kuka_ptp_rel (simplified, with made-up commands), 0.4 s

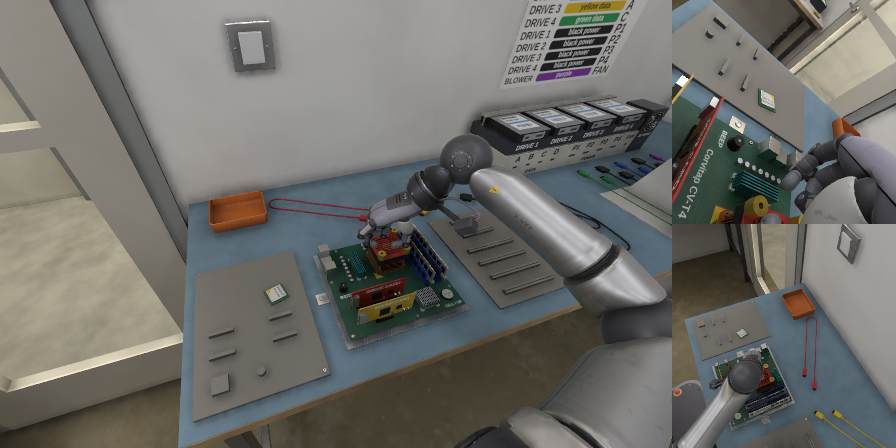R joints 162 95 39 109 114 81 144, 404 -305 83, 0 0 -100, 57 82 0, 13, tips 14 21 90, 14 57 91, 5 36 63, -9 34 56. Torso joints 653. Base. Head -30 42. Camera 123 -44 477, 64 -37 -67, -50 -87 0

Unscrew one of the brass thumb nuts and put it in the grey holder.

PTP_REL {A1 -8.04, A2 0.01, A3 5.22, A4 0.73, A5 -0.25, A6 -2.61, A7 -1.01}
GRIP(12.8)
